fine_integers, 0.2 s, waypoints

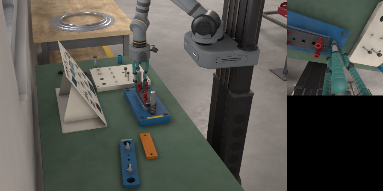R 382 -22 77, 0 1 -100, 90 -43 0, 34. Base. Camera 685 1518 879, -18 -86 -48, -98 20 1
38224,-2232,7740,-26508,-16779,-50,3385,0,0,0

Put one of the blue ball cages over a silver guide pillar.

38232,-2237,8249,-26502,-16770,-38,3968,0,2,0
